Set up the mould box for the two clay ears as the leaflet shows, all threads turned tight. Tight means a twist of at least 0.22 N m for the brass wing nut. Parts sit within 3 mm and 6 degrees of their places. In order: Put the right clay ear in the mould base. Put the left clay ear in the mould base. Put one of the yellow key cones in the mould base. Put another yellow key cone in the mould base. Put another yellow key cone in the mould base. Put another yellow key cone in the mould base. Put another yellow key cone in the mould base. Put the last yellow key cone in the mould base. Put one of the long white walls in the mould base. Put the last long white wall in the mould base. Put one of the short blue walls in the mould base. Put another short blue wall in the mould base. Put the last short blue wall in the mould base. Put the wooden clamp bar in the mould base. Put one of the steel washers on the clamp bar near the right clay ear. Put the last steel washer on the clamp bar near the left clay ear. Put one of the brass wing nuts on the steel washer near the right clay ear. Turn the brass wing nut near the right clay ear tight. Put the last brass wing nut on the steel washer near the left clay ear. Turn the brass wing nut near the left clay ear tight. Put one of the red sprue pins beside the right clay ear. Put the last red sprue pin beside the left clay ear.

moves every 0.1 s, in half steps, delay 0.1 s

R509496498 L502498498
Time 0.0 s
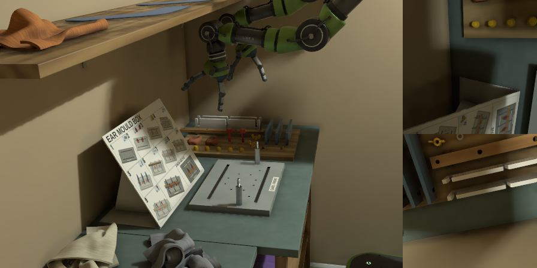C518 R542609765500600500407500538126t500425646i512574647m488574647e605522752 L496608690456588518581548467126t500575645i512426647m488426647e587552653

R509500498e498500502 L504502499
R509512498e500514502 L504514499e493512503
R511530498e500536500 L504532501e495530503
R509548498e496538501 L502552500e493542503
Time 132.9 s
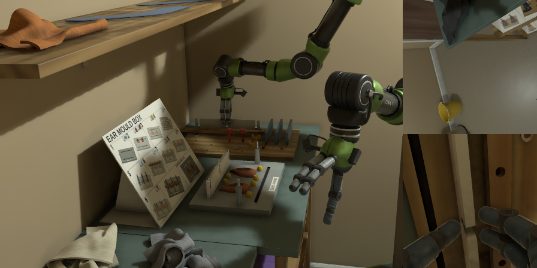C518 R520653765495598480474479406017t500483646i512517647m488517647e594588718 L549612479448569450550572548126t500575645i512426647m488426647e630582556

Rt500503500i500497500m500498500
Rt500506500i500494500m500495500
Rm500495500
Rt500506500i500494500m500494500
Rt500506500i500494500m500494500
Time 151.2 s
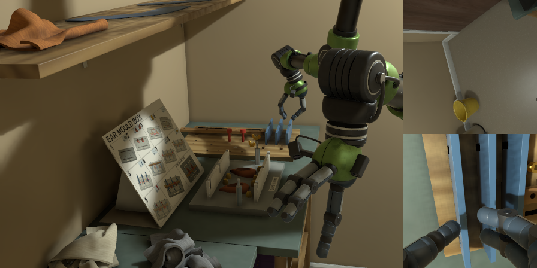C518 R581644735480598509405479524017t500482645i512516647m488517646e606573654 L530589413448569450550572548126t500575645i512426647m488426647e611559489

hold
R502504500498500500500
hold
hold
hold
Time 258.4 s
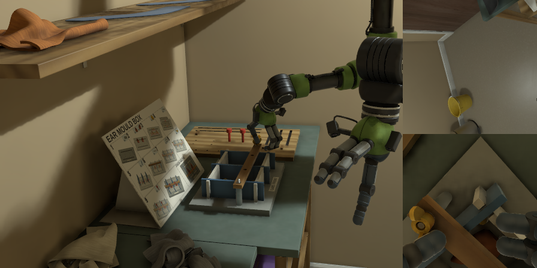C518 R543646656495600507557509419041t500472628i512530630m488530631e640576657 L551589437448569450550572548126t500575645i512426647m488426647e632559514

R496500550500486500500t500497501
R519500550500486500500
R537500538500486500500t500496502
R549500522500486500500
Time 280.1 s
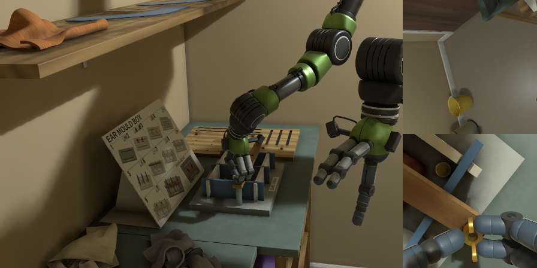C518 R518646589500600500541500409008t500487629i512512630m488512630e590558621 L550589436448569450550572548126t500575645i512426647m488426647e632560514

R511474506504472503500t500496500i500503500m500503500
R517470495503458505500t500495500i500504500m500504500
R524476482503454505500t500490500i500510500m500510500
R527484465503452505500t500486500i500515500m500515500
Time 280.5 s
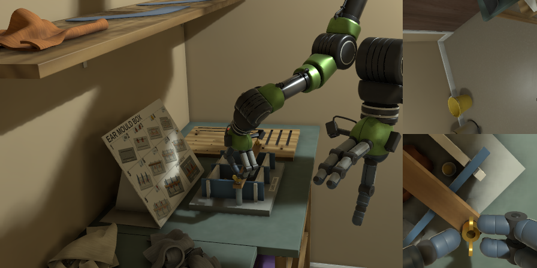C518 R520642589499600501555502416017t500482629i512515630m488516630e595562624 L551589437448569450550572548126t500575645i512426647m488426647e632560514

R529490455505452505500t500488500m500512500
R526498458505452505500
R525506468503452505500
R519518485503452505500
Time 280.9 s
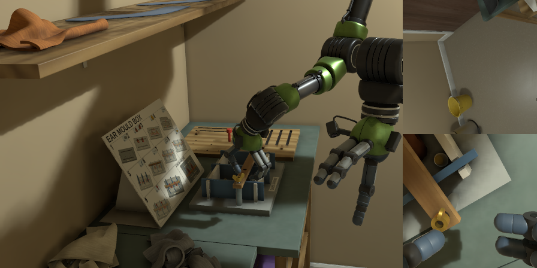C518 R524641582496600504575506435043t500469630i512529630m488529630e601565625 L551589436448569450550572548126t500575645i512426647m488426647e632560514

R512526500501452504500i500501501
R496524511501464504500
R477514514
R469504523500492502500
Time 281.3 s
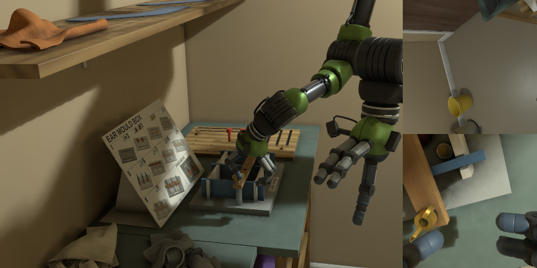C518 R525645581493600504589508455044t500469630i512530631m488530630e606568628 L551589437448569450550572548126t500575645i512426647m488426647e632560514

R471500533
R489502545
R507502550t500497501
R528500544500500500500
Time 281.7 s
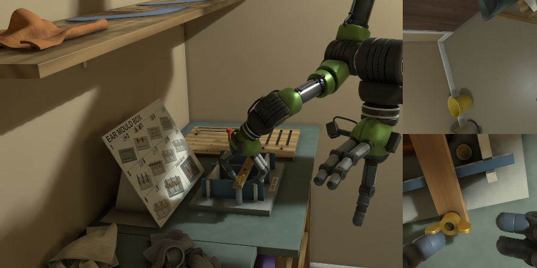C518 R521645585492600504590509457043t500470629i512530631m488530630e605568630 L550589436448569450550572548126t500575645i512426647m488426647e632560514

R543500531
R547498509500498500500
R545500488
R530500469
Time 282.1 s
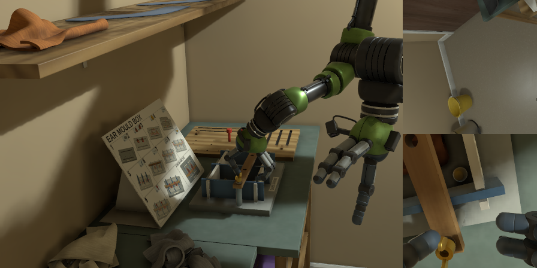C518 R527645590492600504590509458047t500466630i512530631m488530630e611571635 L550589437448569450550572548126t500575645i512426647m488426647e632560514

R514500458500498500500t500503499
R494498458t500504499
R475498461498496500500
R461498478498494500500
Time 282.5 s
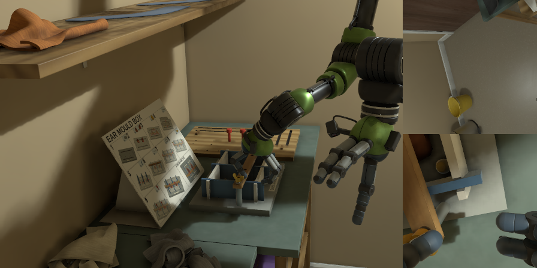C518 R529645584492600504591509459045t500468629i512530631m488530630e611571633 L551589437448569450550572548126t500575645i512426647m488426647e632560514

R454498495498494500500t500501500
R458500518500494500500
R468500537500494500500t500497501
R488500549
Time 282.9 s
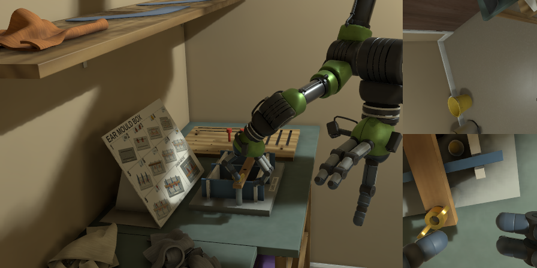C518 R523645582492600503592509461040t500473628i512530631m488530630e606568629 L551589436448569450550572548126t500575645i512426647m488426647e632559514

R508500553498496500500t500496502
R528500544500496500500t500496502
R543500531500494500500t500497501
R547500507500494500500
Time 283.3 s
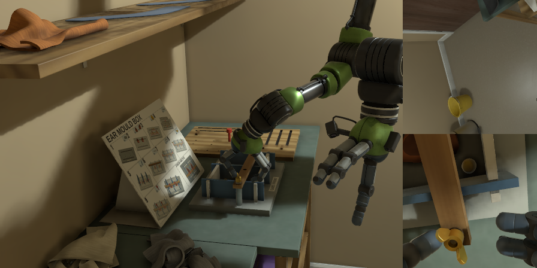C518 R523645589492600503593509464046t500467631i512530631m488530630e609570634 L550589437448569450550572548126t500575645i512426647m488426647e632560514

R545500486500494500500
R528500469500494500500t500502499
R512500460500494500500t500504499
R490498459500494500500
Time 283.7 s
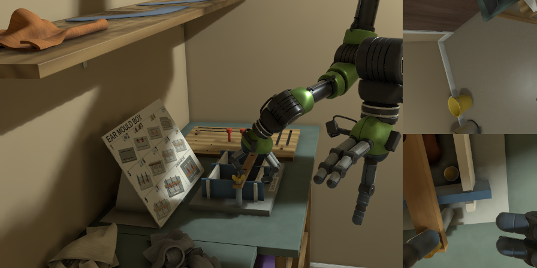C518 R530646588492600503594509467048t500465630i512530631m488530630e614572637 L551589437448569450550572548126t500575645i512426647m488426647e632560514

R473498462498492500500t500504499
R459498480498492500500
R453498499498490500500
R459500523500490500500t500498501
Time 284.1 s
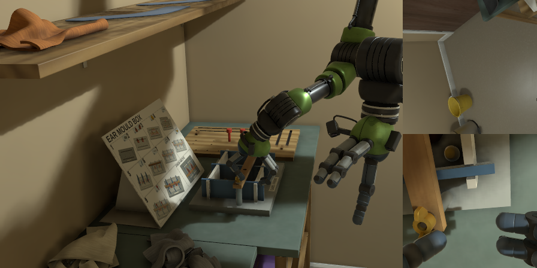C518 R526646582492600502595509471041t500472628i512530631m488530630e610570633 L551589437448569450550572548126t500575645i512426647m488426647e632559514

R472500541500490500500
R492500551500492500500t500496502
R512500553500492500500t500496501
R530500545500492500500t500496501
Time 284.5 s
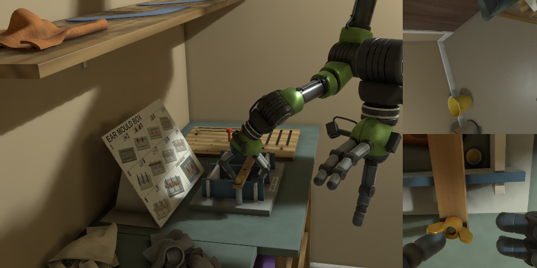C518 R522646587491600502597509476043t500470629i512530631m488530630e609570634 L550589436448569450550572548126t500575645i512426647m488426647e632560514

R543500529500490500500
R546500505500490500500
R542500484500490500500t500502500
R527500468500490500500t500503499
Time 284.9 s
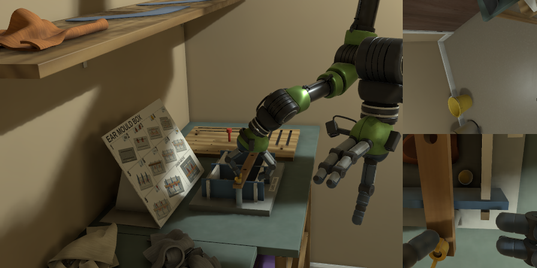C518 R528646591491600501598509481048t500465630i512530631m488530630e615573640 L550589437448569450550572548126t500575645i512426647m488426647e632560514

R510500461500490500500t500504499
R490498459498488500500t500505499
R472500468500488500500
R458498484500488500500
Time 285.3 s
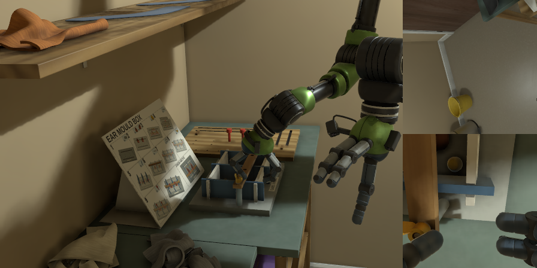C518 R529646585491600501599509487043t500470629i512530631m488530630e616573639 L551589437448569450550572548126t500575645i512426647m488426647e632559514

R454500505500488500500
R460500527500488500500t500497501
R473500546498488500500t500496501
R492500553498488500500t500496501
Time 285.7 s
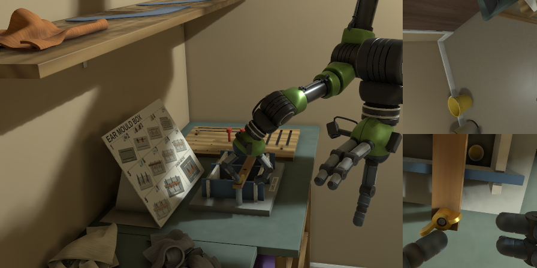C518 R523646585491600501599509494041t500472629i512530631m488530630e611571636 L551589436448569450550572548126t500575645i512426647m488426647e632559514

R512500553500488500500t500496501
R532500543500486500500
R544500527500486500500
R546500505500486500500
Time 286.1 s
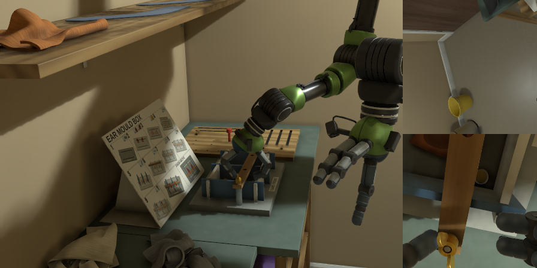C518 R525646592491600500600509501047t500466630i512530631m488530630e615573641 L550589437448569450550572548126t500575645i512426647m488426647e632560514

R540500483500488500500t500503499
R525498468500486500500t500504499
R506498460500486500500
R485498462500484500500t500503500
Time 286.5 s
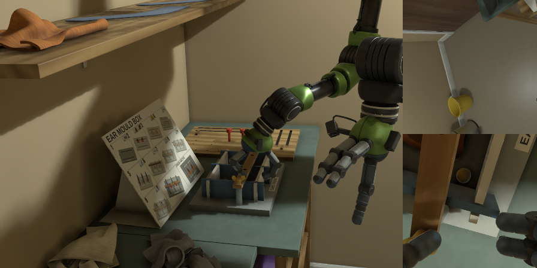C518 R530646590492600499599508508046t500467630i512530631m488530630e620575644 L550589437448569450550572548126t500575645i512426647m488426647e632560514

R467500471500484500500t500502500
R459500490500484500500
R457500510500484500500
R466500520t500497501
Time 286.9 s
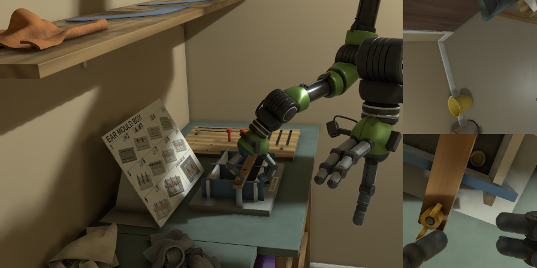C518 R526646586492600499598509517041t500472629i512530631m488530630e616573641 L551589436448569450550572548126t500575645i512426647m488426647e632559514

Rt500496501
Rt500495501
Rt500495501
Rt500496502
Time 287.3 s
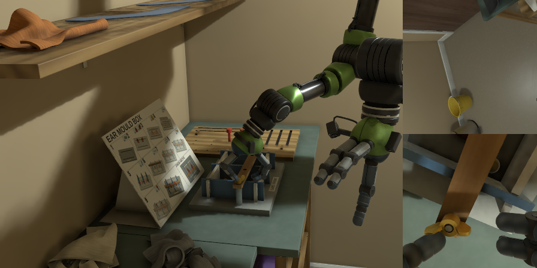C518 R523646587492600498597509521043t500470629i512530631m488530630e614573641 L551589436448569450550572548126t500575645i512426647m488426647e632560514

hold
Rt500497501
R497498506498500500500t500506500i500493500m500493500
R495498505498498498500t500512500i500488500m500488500
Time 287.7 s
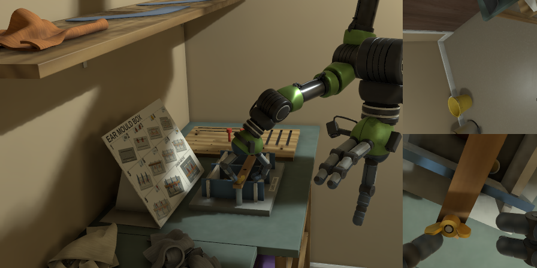C518 R523646587492600498597509521045t500468630i512530631m488530630e614573641 L551589436448569450550572548126t500575645i512426647m488426647e632560514

R493498505501496496500t500513499i500488499m500488500
R495500507501496494500t500508499m500493500
R497500507501496494500t500500498i500502499m500502499
R497500507501494494500t500500497i500503499m500503499
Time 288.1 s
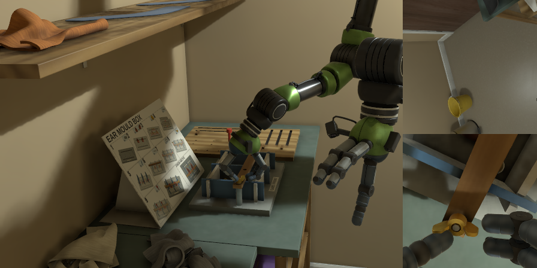C518 R521646587494600498597507524024t500477630i512518630m488518631e613572640 L550589436448569450550572548126t500575645i512426647m488426647e632560514

R495500505501494496500
R493498505501494496500t500505499i500496500m500497500
R491496504501496496500i500496500
R491496504501496494500t500504500
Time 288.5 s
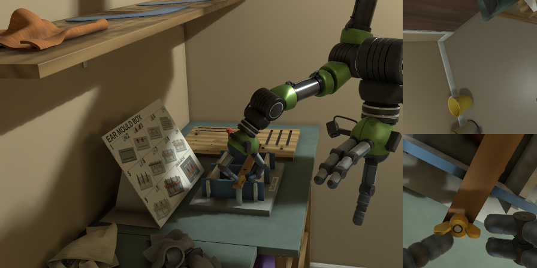C518 R521646587496600499596504527024t500478628i512519630m488520630e611572639 L551589437448569450550572548126t500575645i512426647m488426647e632560514

R491498504501494494500
R491498504501494494500t500502500i500498500m500498500
Rt500502500
R493496503500498498500t500502499i500497499m500497499
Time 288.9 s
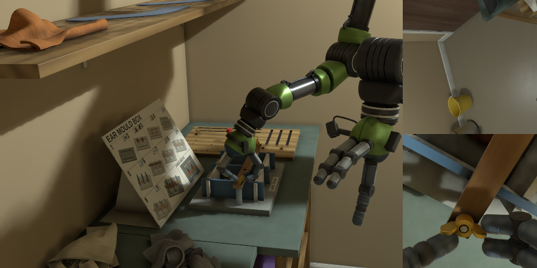C518 R520646587500600499595500531018t500482628i512517630m488517630e608571638 L551589436448569450550572548126t500575645i512426647m488426647e632560514

Rt500503499i500496499m500497499
Rt500503499m500497499
R499498504t500503499i500496499
Rt500503499m500498500
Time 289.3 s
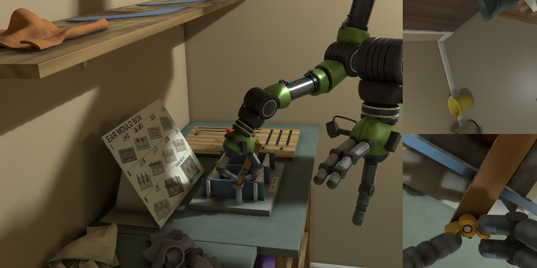C518 R519646587500600500595500531013t500485627i512515629m488514629e607571638 L550589437448569450550572548126t500575645i512426647m488426647e632560514

Ri500497499m500498500
R501498504500512500500t500503499i500497499m500498500
R499498504500528500500m500498500
R499498504500542500500
R499498504500550500500t500502500i500498500
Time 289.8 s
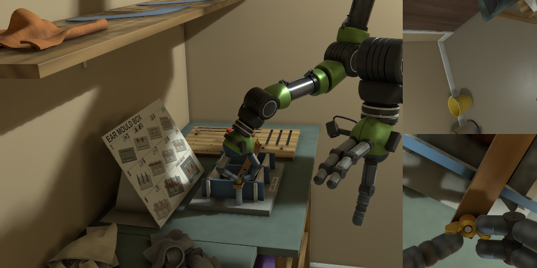C518 R519646587500600500596500528010t500486627i512513629m488512629e607570637 L551589436448569450550572548126t500575645i512426647m488426647e632560514

R499498504500552500500t500501500m500500501
R499498504500552500500t500500501i500499501m500501501
R499498504500550500500
R499498506502550500500i500501500m500502500
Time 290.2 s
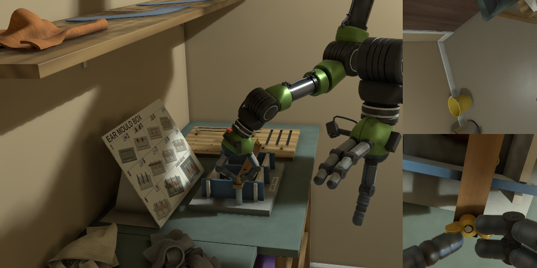C518 R518646587501600499600499498009t500486628i512513630m488511630e605569635 L551589436448569450550572548126t500575645i512426647m488426647e632560514

R499498506502552500500
R499500506500552500500
R499500506500546500500
R501500506500538500500t500499501m500501501
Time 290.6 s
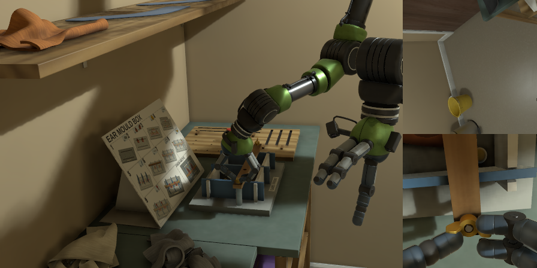C518 R518646587500600500595500470011t500486629i512514630m488513630e602567631 L550589436448569450550572548126t500575645i512426647m488426647e632560514

R501498506500532500500
R503498505500530500500
R503500505500528500500
R503500505500528500500
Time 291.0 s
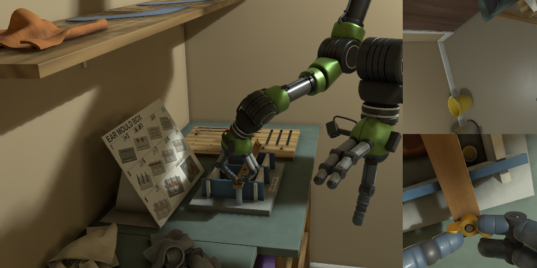C518 R518646587500600500587500451011t500486629i512514630m488513630e600566629 L551589436448569450550572548126t500575645i512426647m488426647e632560514

R503500507500524500500
R503500507500518500500
R503500507500514500500
R503500505500512500500
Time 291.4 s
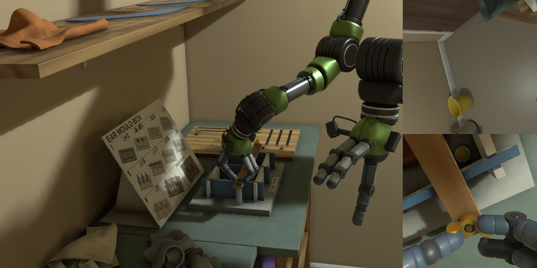C518 R517646587500600500580500440011t500486629i512514630m488514630e598564627 L550589436448569450550572548126t500575645i512426647m488426647e632560514

R503500505500512498500
R503500505500510498500
R503500505498510500500
R503500505498510500500
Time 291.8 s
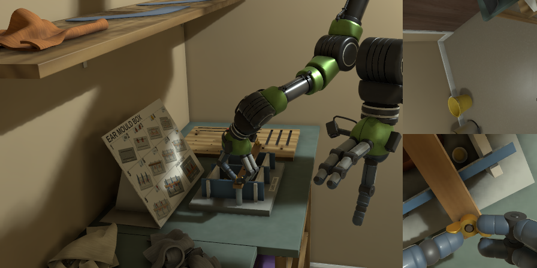C518 R517646587500600500577500436011t500486629i512514630m488514630e597563626 L551589436448569450550572548126t500575645i512426647m488426647e632560514

R503500505498510500500
R503500507500512500500
R503500505500512500500
R503500505500512500500
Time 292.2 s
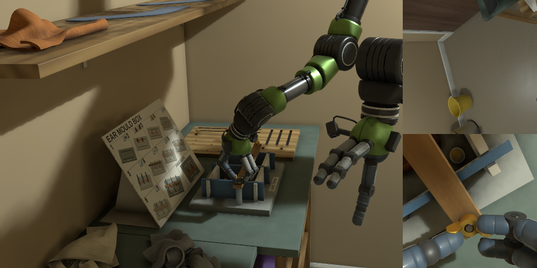C518 R517646587500600500573500432011t500486629i512514630m488514630e596563626 L550589436448569450550572548126t500575645i512426647m488426647e632560514

R503500505500510500500
R503500505498510500500
R503500505498510500500
R503500505498512500500
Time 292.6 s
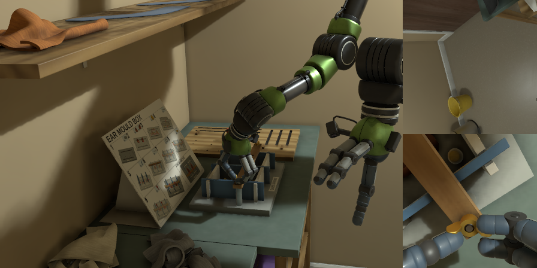C518 R517646587499600500570501429011t500486629i512514630m488514630e595562625 L550589436448569450550572548126t500575645i512426647m488426647e632560514

R503500505500512498500
R503500505500512498500
R503500505500512500500
R502498502500498502500
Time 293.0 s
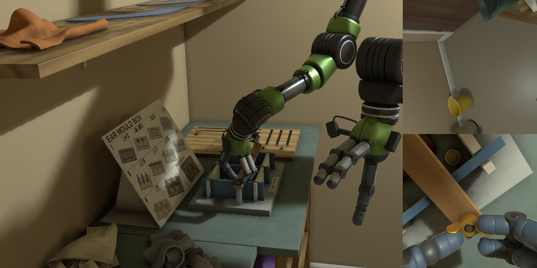C518 R517646587500600500566500425011t500486629i512514630m488514630e594561624 L551589436448569450550572548126t500575645i512426647m488426647e632560514

hold
R502498502498494500500
hold
hold
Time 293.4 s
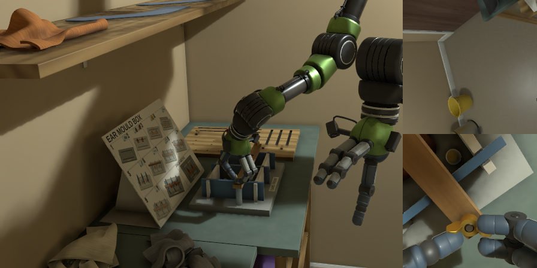C518 R517646587499600500567501426011t500486629i512514630m488514630e595561624 L551589437448569450550572548126t500575645i512426647m488426647e632560514

R502498502500492500500t500498500i500501500m500502500
R504498503500482500500t500495500i500504500m500505500
R504498503500476500500t500491500i500508500m500509500
R504494503500476500500t500490501i500509501m500509500
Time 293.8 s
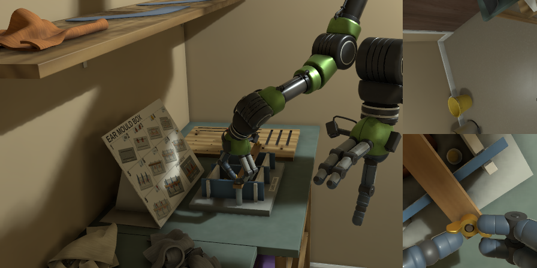C518 R517646587500600500570500429013t500485629i512515630m488515630e595562625 L550589436448569450550572548126t500575645i512426647m488426647e632560514

R504478503t500492501i500508501
R502462511i500504500
R505450540498500502500t500499500
R507450577498504502500
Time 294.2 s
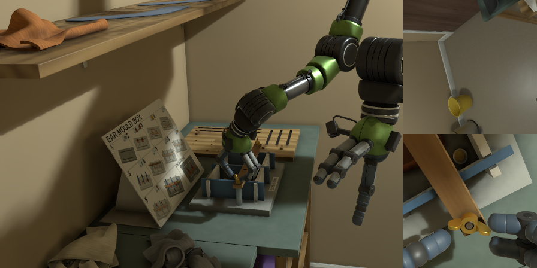C518 R518643587500600500577500437032t500475630i512524631m488524631e598564627 L550589437448569450550572548126t500575645i512426647m488426647e632560514

R513462611500506500500
R516474627500506500500
R516486636500508500500
R518492638500508500500
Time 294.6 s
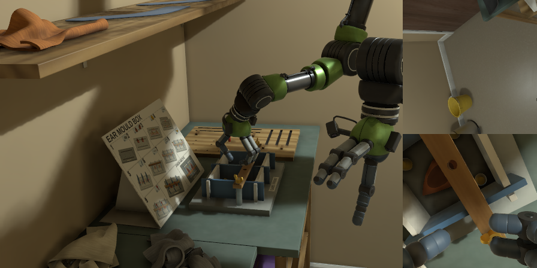C518 R519636602499600499576500435033t500475630i512524630m488524631e606570637 L551589436448569450550572548126t500575645i512426647m488426647e632560514

R518496638500508498500
R516498638500508498500
R516500638502508500500
R516500638502508500500
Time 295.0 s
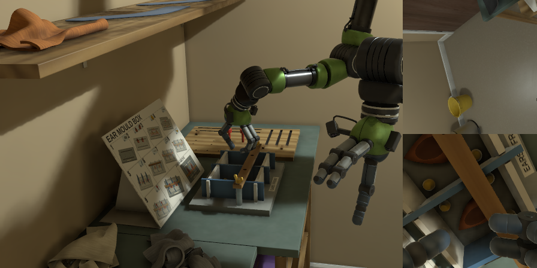C518 R521635622500600499573499432033t500475630i512524630m488524631e614574647 L551589437448569450550572548126t500575645i512426647m488426647e632560514

R518500636502508500500
R518498638500508500500
R516498638500508500500
R516500638500508500500
